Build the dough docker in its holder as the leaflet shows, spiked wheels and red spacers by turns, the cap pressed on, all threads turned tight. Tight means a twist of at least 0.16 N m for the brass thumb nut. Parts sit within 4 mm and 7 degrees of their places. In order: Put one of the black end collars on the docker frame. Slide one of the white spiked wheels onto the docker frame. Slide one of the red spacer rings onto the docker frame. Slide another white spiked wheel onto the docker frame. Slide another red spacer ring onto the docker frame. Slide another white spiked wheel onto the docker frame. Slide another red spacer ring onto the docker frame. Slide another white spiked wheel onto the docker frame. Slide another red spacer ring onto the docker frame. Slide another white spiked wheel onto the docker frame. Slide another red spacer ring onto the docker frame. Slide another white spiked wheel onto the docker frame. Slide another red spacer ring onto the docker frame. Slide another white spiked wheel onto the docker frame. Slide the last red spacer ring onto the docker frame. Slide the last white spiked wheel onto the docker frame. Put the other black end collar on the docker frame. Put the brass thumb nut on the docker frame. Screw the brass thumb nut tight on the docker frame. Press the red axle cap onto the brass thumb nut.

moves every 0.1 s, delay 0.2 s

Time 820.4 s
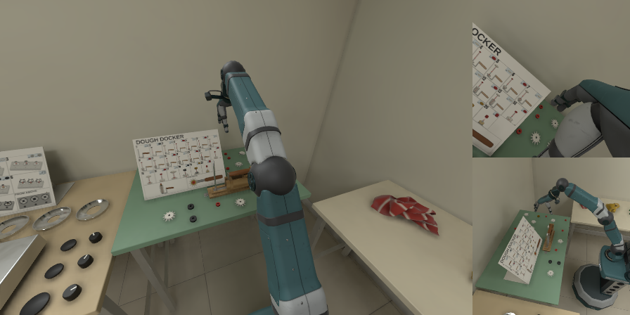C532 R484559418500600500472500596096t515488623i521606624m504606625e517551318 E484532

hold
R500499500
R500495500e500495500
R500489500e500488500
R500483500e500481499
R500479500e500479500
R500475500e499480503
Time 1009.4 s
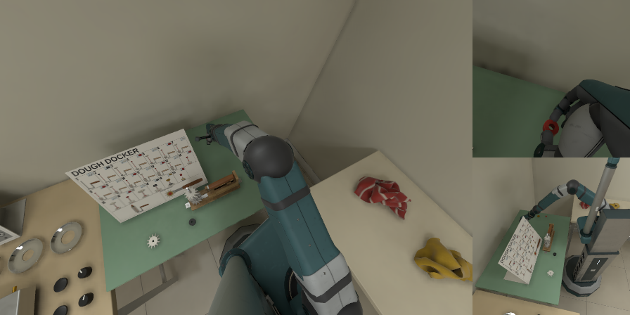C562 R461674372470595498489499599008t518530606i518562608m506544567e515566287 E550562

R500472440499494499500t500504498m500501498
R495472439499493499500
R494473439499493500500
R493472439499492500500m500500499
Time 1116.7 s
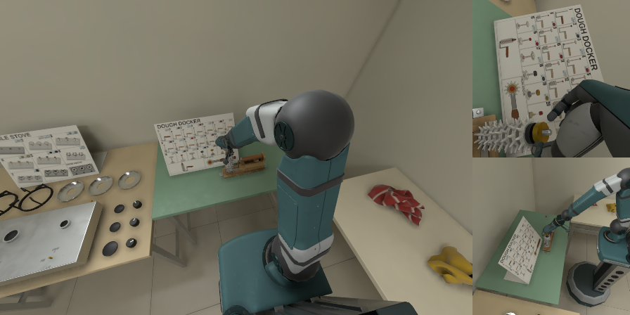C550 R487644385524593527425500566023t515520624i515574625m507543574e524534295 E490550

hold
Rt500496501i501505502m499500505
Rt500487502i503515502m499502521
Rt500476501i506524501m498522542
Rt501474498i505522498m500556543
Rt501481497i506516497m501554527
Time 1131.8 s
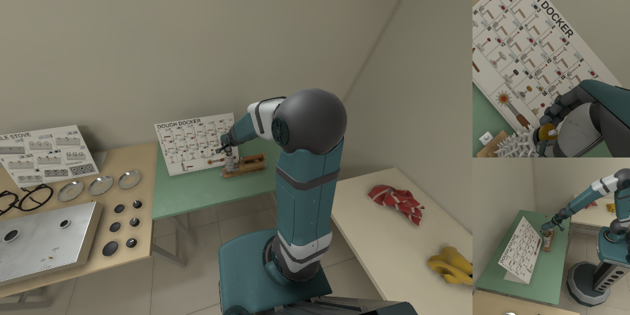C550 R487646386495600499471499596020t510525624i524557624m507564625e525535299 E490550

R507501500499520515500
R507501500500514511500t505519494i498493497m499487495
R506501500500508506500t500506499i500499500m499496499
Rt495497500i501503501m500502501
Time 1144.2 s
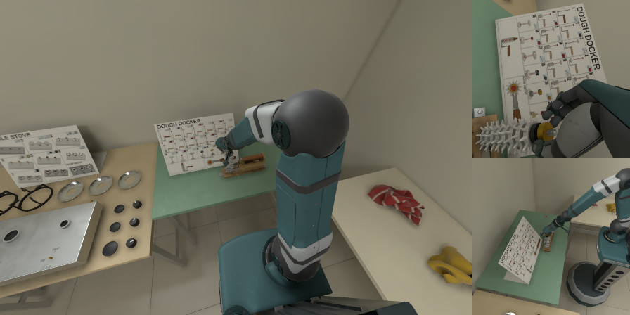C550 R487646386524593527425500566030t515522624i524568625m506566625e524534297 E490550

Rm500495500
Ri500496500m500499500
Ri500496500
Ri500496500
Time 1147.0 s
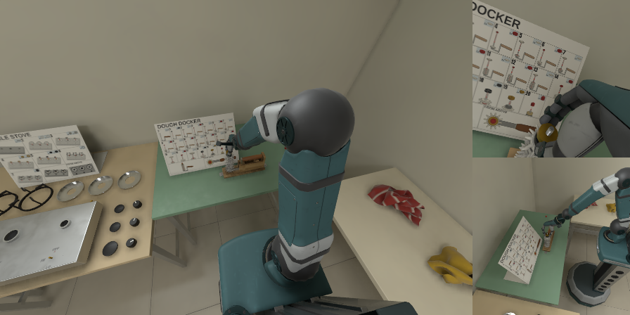C550 R488646386469595502507500600028t509521623i524561624m508566626e526534298 E490550

Rt505501501i500510501m498504500
Rt504504501i500502501
Rt502504500
Ri500499500
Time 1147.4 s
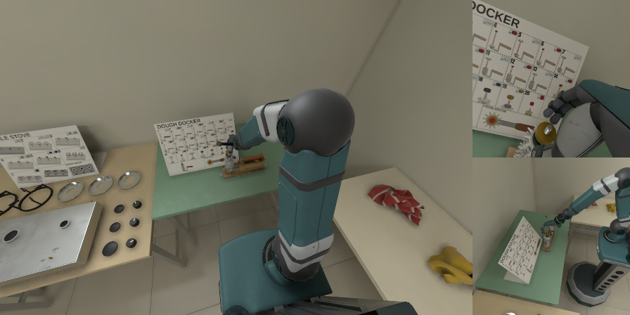C550 R488646386469595502506500600040t514519624i524574626m507573625e526534298 E490550

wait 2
Rt501501500i500499500m500499500
hold
R500495500
R500485500
R500477500
R500475500
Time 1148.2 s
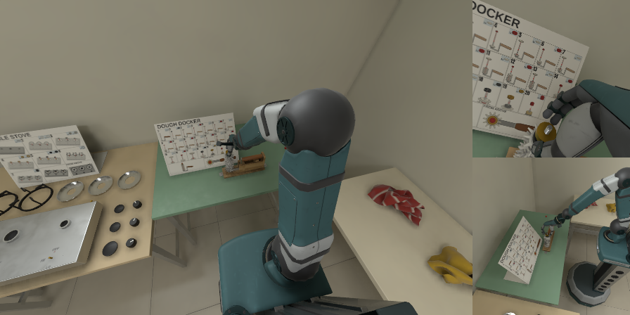C550 R488645386469595502506500600036t515521624i524572626m507572625e527533296 E490550

R500482500
R500491500
hold
hold
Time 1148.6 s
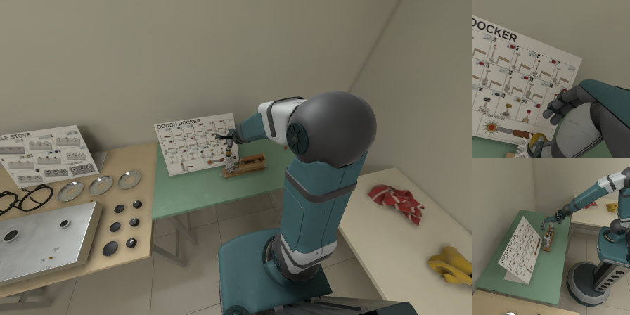C550 R488636386469595502506500600036t515521624i524572626m507572625e528532291 E490550

hold
Rt500496501i499505501m499496498
Rt500486502i497516502m499483487
Rt500475501i496523501m499473469
Rt500473498i493525497m500477461
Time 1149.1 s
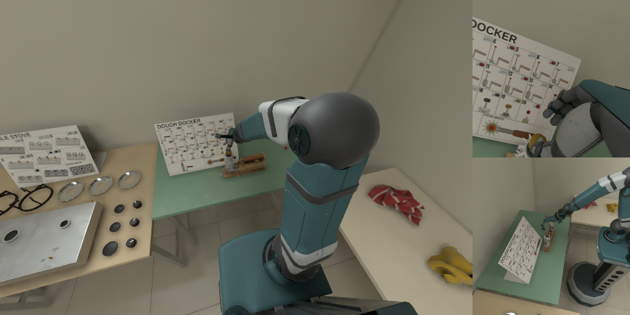C550 R488636386469595502506500600041t515516625i523579627m506565621e528532291 E490550

Rt500481497i494517496m501489468
hold
Rt500496499m500499493
Rm500501495
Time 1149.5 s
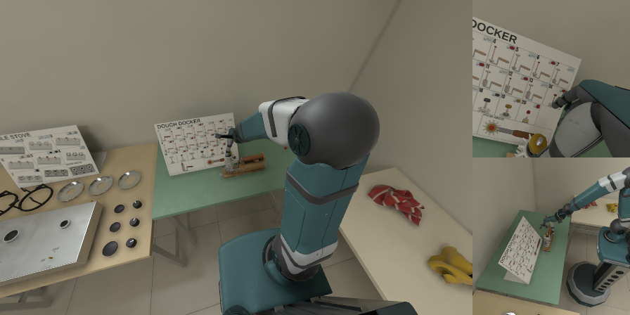C550 R488636386469595502506500600069t515490624i516605624m506543579e528532291 E490550

R502500501t500505501i500495501
R510503505500503500500t500512501i500489501
R522507510500505500500t500513501i500486501
R537512517499508499500t500511498i500487494
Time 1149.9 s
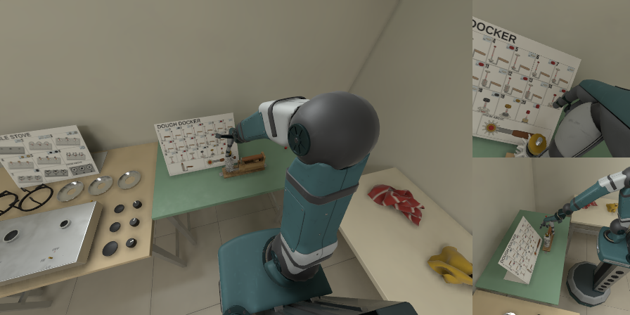C550 R489636387469595502507500600066t515492624i516601625m506544574e528532291 E490550

R549516522499510498500t500510492i500487486
R555518525500511498500t500512484i500489484
R557520525500511498500t501510485i501490489
R558522525500511498500t501511490i501490496
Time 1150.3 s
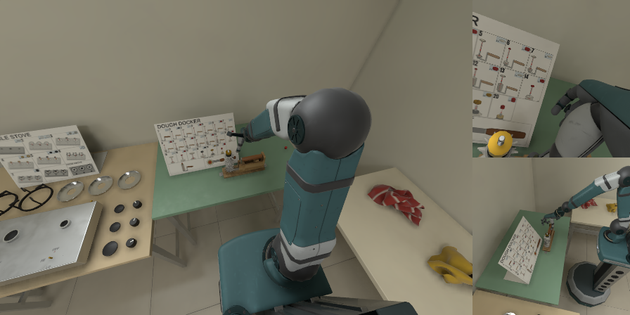C550 R507642395471596506520500598036t516511617i516580612m506544574e531534298 E490550

R559523525500510498500t501511496i501491499
R559525525500510498500t501507498
R558526524500509498500t500502499
R557527524500509498500
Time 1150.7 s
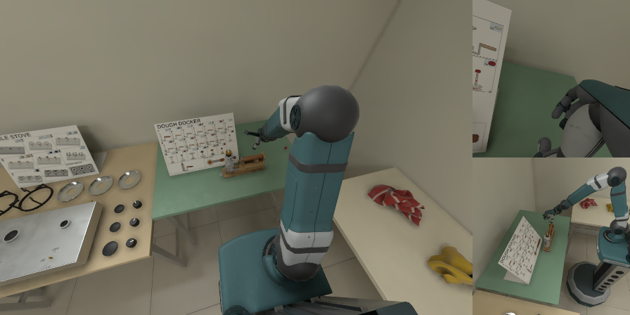C550 R529652405475596509535501594018t517523607i517569608m506544574e536539310 E490550

R557528524500508498500t499500500
R556530523500508498500t500499500i500498499
R555531523500507498500t501504499i501495498m500500498
R554532523500507498500t500501500i500499500m501500500
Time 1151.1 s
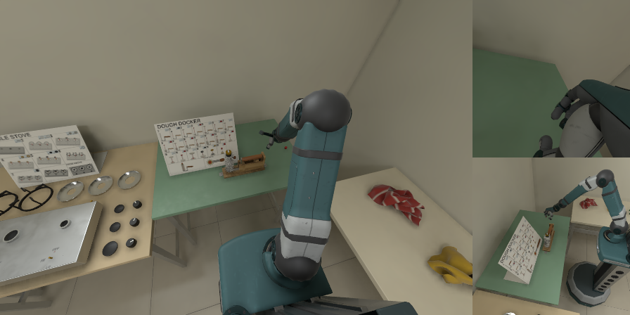C550 R549662414478597510544501590017t516523606i517568608m506544574e542546320 E490550

R553532522499506498500t500505499i500497499m500500498
R552533521499506498500t500501501i499503501m500500501
R549533520500505498500
R539527516501504498500
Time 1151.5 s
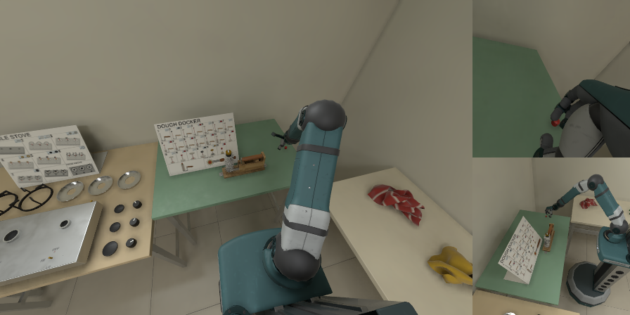C550 R570675423480598511552501585013t517527606i518565607m506544573e551558332 E490550

R527518511t500499500i500501500
R515508505500501499500
hold
hold
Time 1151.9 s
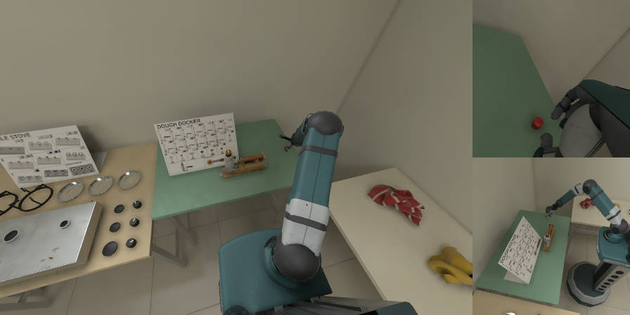C550 R583685430483598511556500583015t517526607i517568608m506544574e559570339 E490550

R500500500
R500501501
R498506506
R495510512501499500500
R494514513
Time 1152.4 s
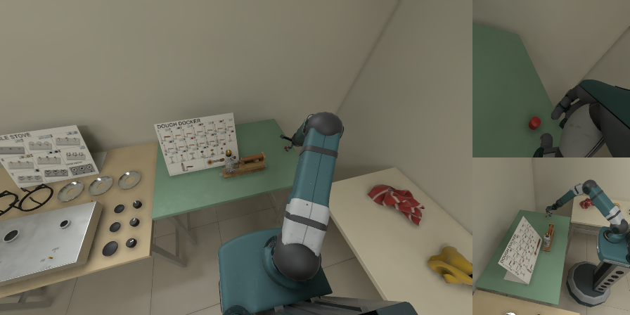C550 R584685430483598511556500583015t517526606i517568608m506544574e560572339 E490550

R496515510500499500500
R498514505
R499511502
R499507501
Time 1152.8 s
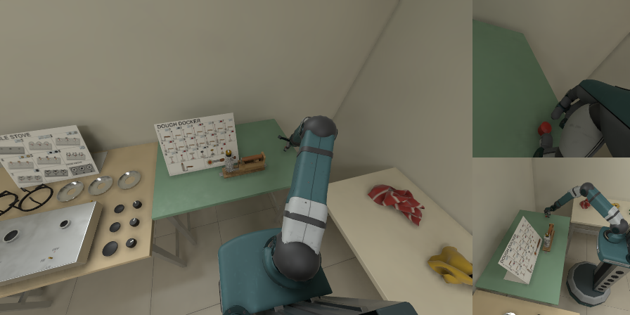C550 R582691434482598511555500583015t517526606i517568608m506544574e559579343 E490550

hold
hold
Rt501505500i501495500
hold
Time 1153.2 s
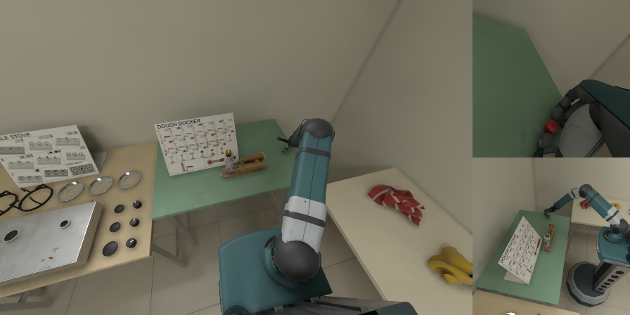C550 R582693435482598511555500583015t517526606i517568608m506544574e559580344 E490550

Ri500495500
Ri500495500
Rt500501500i500495500
Rt500502500i501495500
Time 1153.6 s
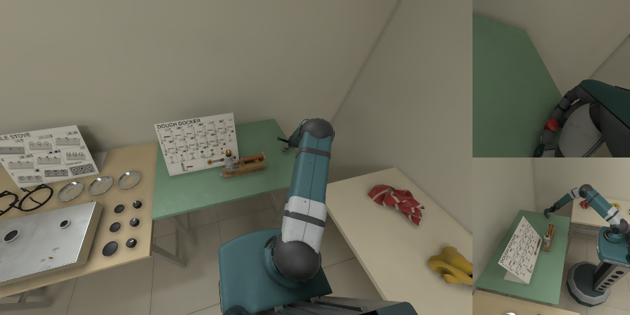C550 R582693435482598511555500583007t518531606i518562608m506544574e559580344 E490550

Rt500499499i500499499
Rt500501498i500498498m500500499
Rt500504498i500496498m500500497
Ri501496498
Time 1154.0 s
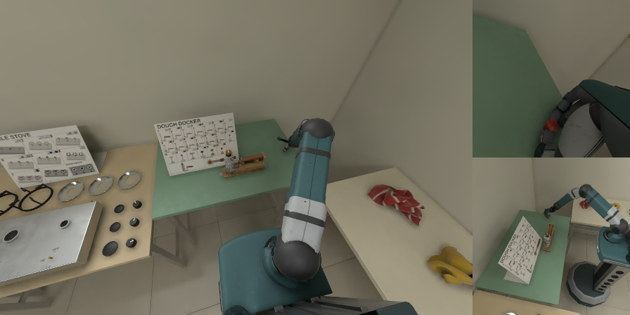C550 R582693435482598511555500583006t518530606i518560607m506544574e559580344 E490550

Rt501505499i501495498m500500497
Ri501494498m500500497
Rm500500497
Rt500505498m500500497
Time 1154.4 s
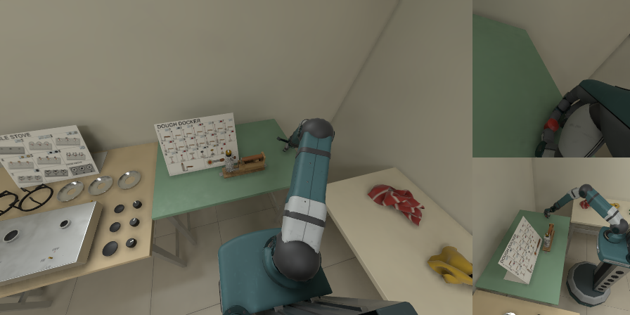C550 R582693435482598511555500583004t518532606i518559608m506544570e559580344 E490550

Ri501494497m500500497
R500498500
R499488499m500500497
R495476496500499500500
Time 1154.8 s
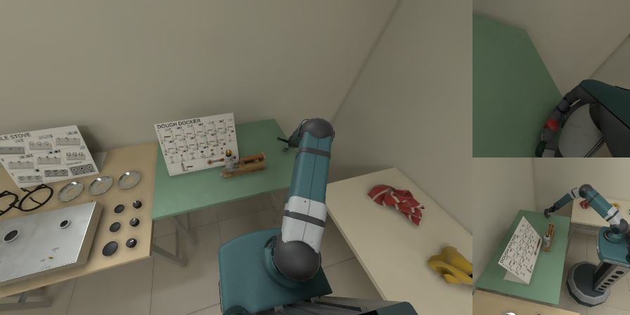C550 R582693435482598511555500583004t518533606i518559608m506544566e559580344 E490550

R481466488500497500500
R466464478500495500500m500501498
R456464472500494500500
R453465469500493500500
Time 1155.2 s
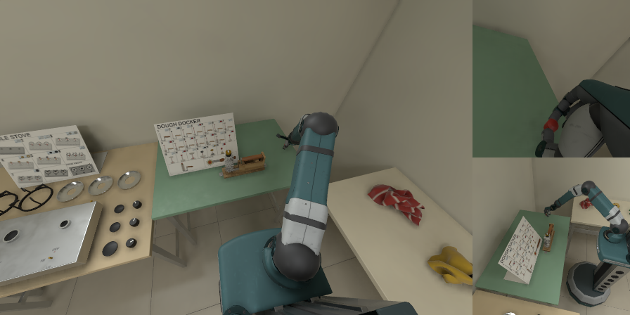C550 R575681430482598511552500585004t518533606i518559608m506544563e555568338 E490550

R451466469499493500500
R450467469499492500500
R449469468499492500500
R448470468499491501500
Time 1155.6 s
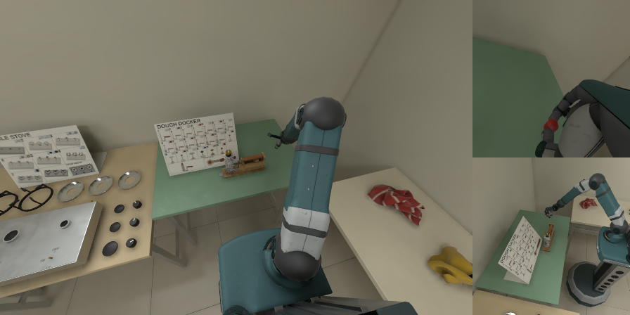C550 R558669419482598510545499590004t518533606i518559608m506545562e548555330 E490550

R447471467499490501500
R446472467499490500500
R446474467499489500500
R445476467499488501500
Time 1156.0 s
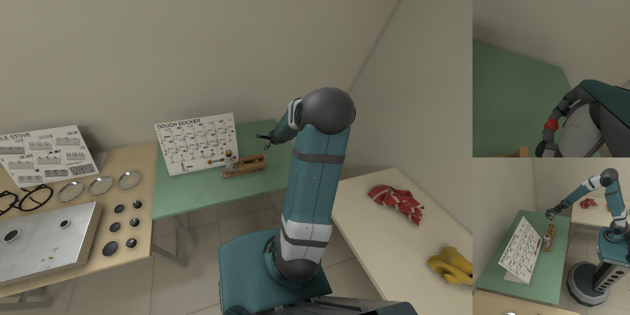C550 R538657405481598507533499595004t518533606i518559608m506545562e539542316 E490550

R444477466499488501500
R443478466499487501500
R443481465500486500500
R445483467500486500500
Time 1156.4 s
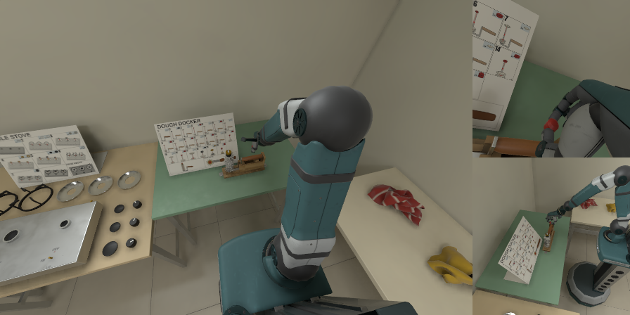C550 R515646390480598503515500599004t518533606i518559608m506545562e532533297 E490550

R455487473499489501500
R467491481499492501500
R481496489
hold
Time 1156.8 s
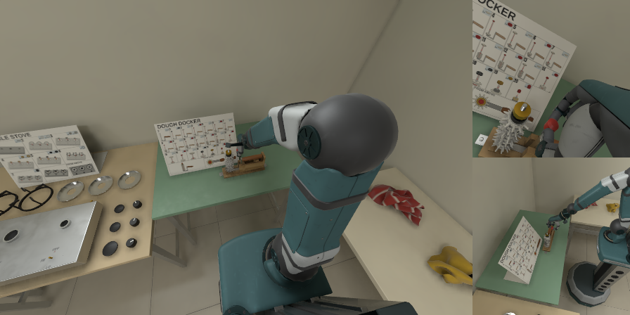C550 R498640379480598500499499600004t518533606i518559608m506545562e531531287 E490550

R496500499
hold
hold
hold
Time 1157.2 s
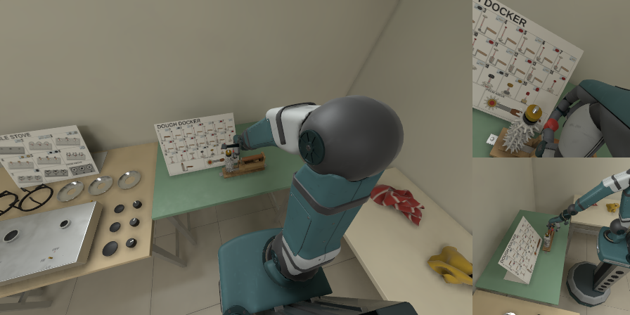C550 R496640378479598500498500600004t518533606i518559608m506545562e530531286 E490550

R499500500
hold
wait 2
R493500507500498500500
R486500514
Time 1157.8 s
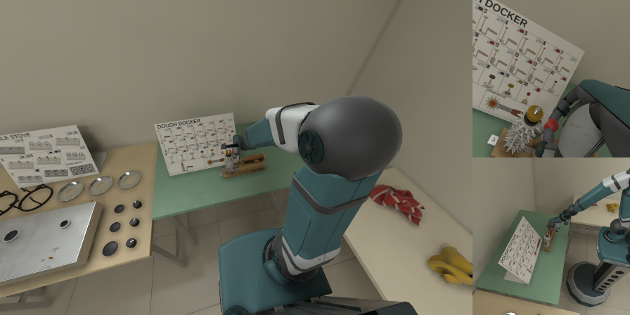C550 R495640378479598500497500600004t518533606i518559608m506545562e530531286 E490550

R483502518500497500500
R484503517
R490506510500498500500
R495509504
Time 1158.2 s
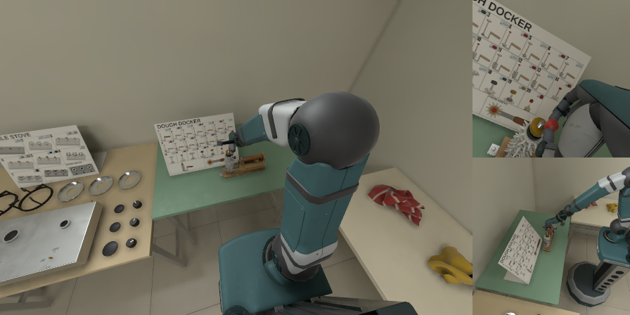C550 R490640383479598499494500600004t518533606i518559608m506545562e528532291 E490550

R499509501
R500507500
R501504500
hold
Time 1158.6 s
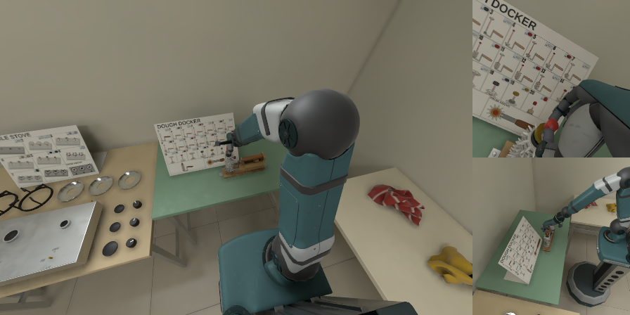C550 R488644385479598498493500600004t518533606i518559608m506545562e526533296 E490550

hold
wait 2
R500502500t501506497i501492496m500500501
R500503500t502511495i503487493m500500502
R501503500t502516491i504483489m500500501
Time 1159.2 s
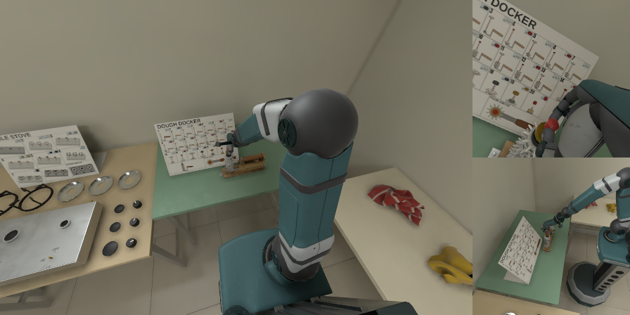C550 R488644385479598499493500600004t518533606i518559608m506545563e526534296 E490550

hold
Rt502517491i500482489m500500499
hold
hold
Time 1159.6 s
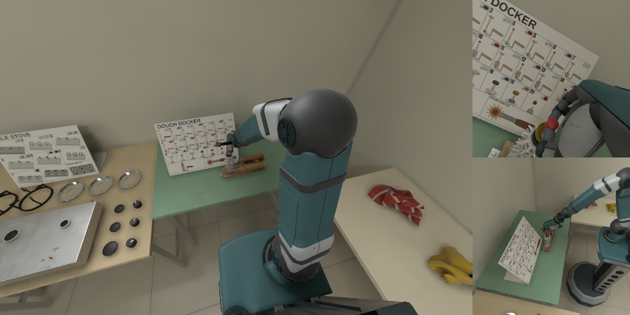C550 R488645385479598499493500600003t518533606i518559608m506545564e526534297 E490550

hold
R500503500
R500506500
R500507500
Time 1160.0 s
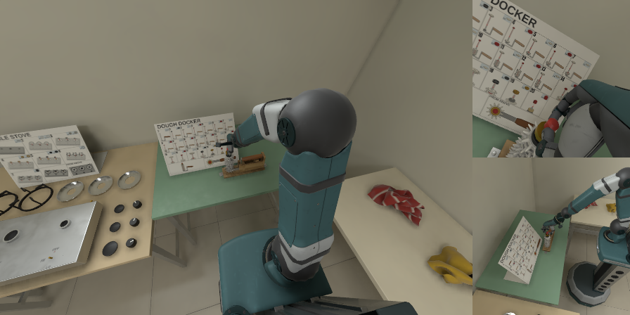C550 R488645385479598499493500600003t518533606i519558607m506545563e526534297 E490550

R499506500
R500505500
hold
hold
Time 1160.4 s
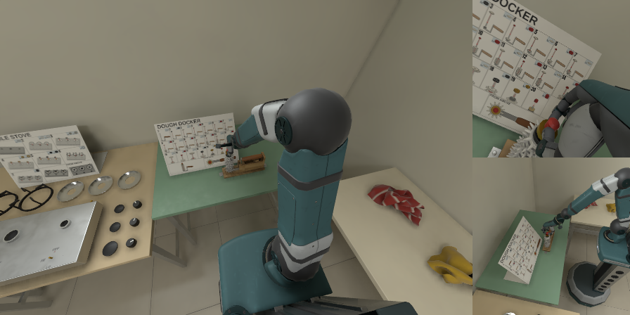C550 R488647386479598499493500600002t518534605i519558607m506545563e525535299 E490550

hold
R500501499
R500499499
R500497500
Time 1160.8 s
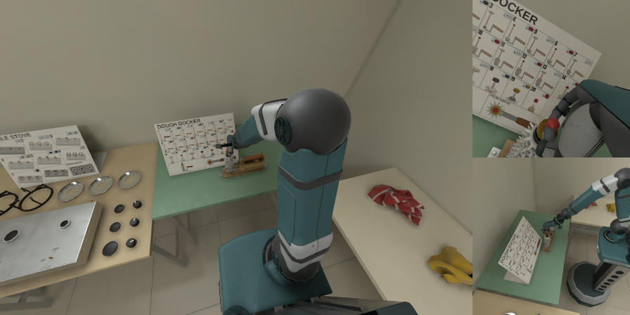C550 R488647386479598499493500600002t518534605i519558607m506545563e525534298 E490550

R500495500
R500495500
hold
hold
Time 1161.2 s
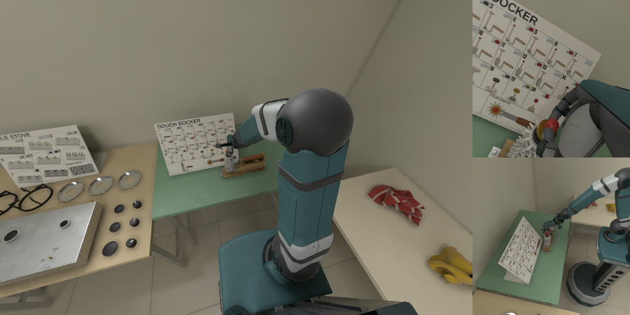C550 R488646385479598498493500600002t518534606i519558608m506545563e526534297 E490550

hold
R500499500
R500501500t502513493i502487492
Rt501505498i501495498
Rt500499500i499501500
Rt500496501i497503500
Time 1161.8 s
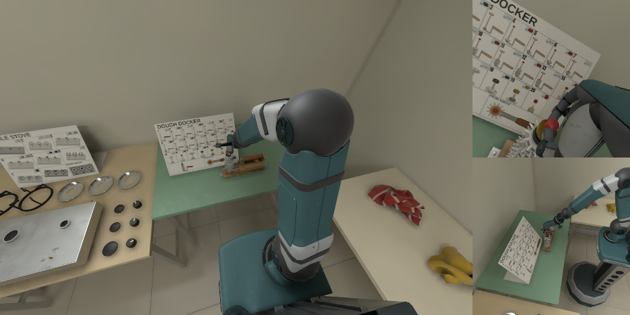C550 R488646385479598499493500600003t518534606i522558608m506545563e525534298 E490550

Rt500495501i499504499
Rt499492499i498510499m500499505
Ri498508499m500498507
Rt499497499m500498507
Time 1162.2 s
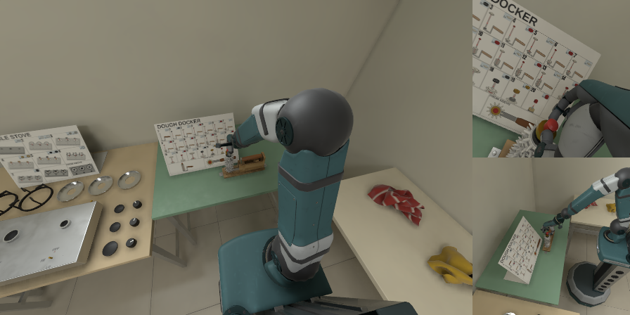C550 R488646385479598499493500600010t518529607i519562608m506545563e526534298 E490550

Ri500501500m500500506
Rt500501500m500501504
Rm500501503
hold
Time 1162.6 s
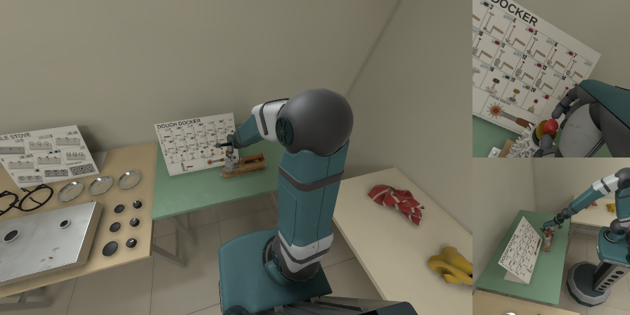C550 R488646385479598499493500600017t517524606i517569607m506543572e526534298 E490550

hold
hold
R500490500
R501480500
R506471502500502500500
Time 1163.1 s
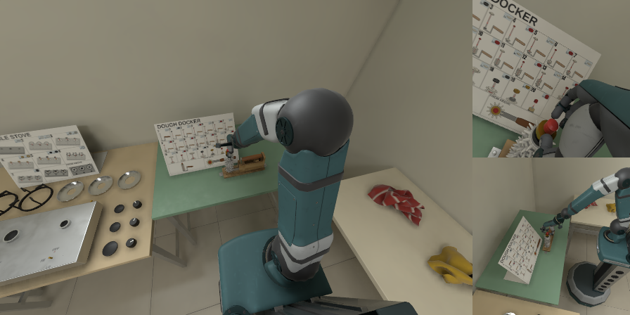C550 R488646385479598498493500600016t517525606i518569607m506544574e526534298 E490550

R514468505500504500500
R528470512500507500500
R540475516500510500500
R545478518500511500500
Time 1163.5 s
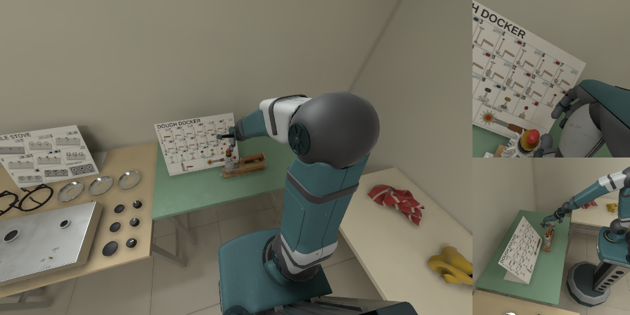C550 R494633388479598500499500600016t517525606i518569607m506544574e530531290 E490550

R544481517500510500500
R536485514500508499500
R525491510500505499500
R514495506
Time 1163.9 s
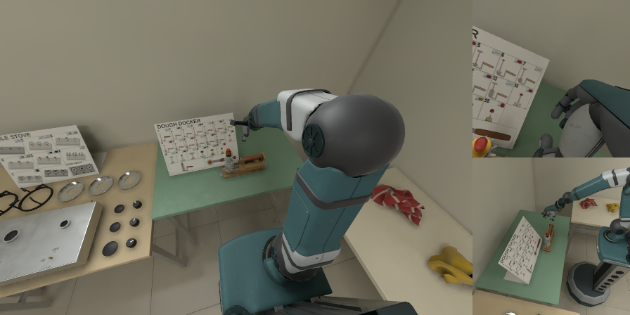C550 R510625394479598503513500599016t517525606i518569607m506544574e533531288 E490550

hold
hold
hold
hold
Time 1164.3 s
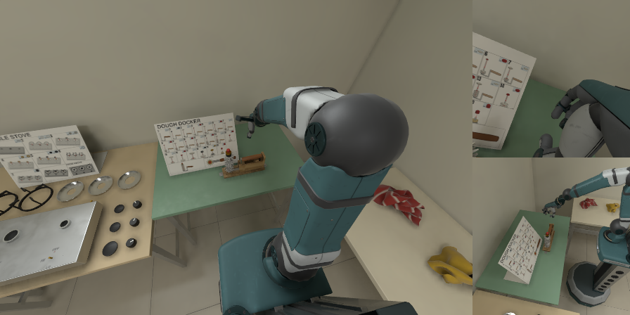C550 R513624396480598503514500599016t517525606i518569607m506544574e533531288 E490550

hold
R501500500
hold
R501500500
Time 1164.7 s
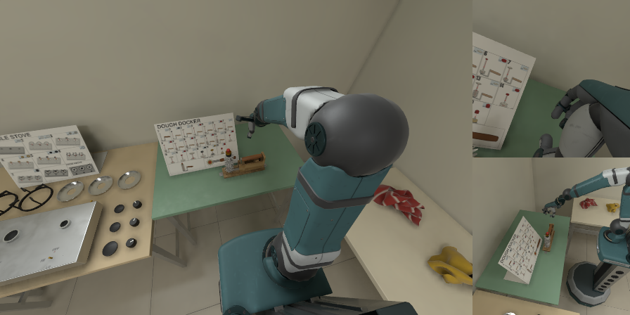C550 R514624396480598503514500599016t517525606i518569607m506544574e533531288 E490550

hold
hold
hold
hold
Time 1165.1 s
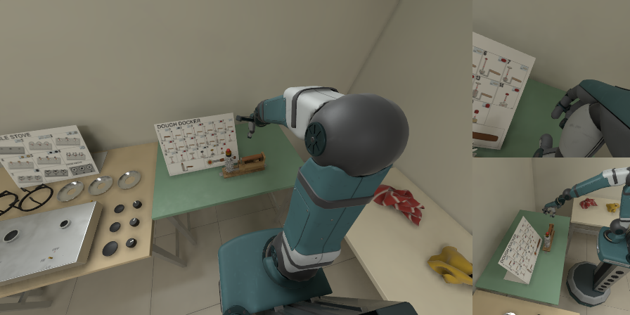C550 R514624396480598503514500599016t517525606i518569607m506544574e533531288 E490550

done
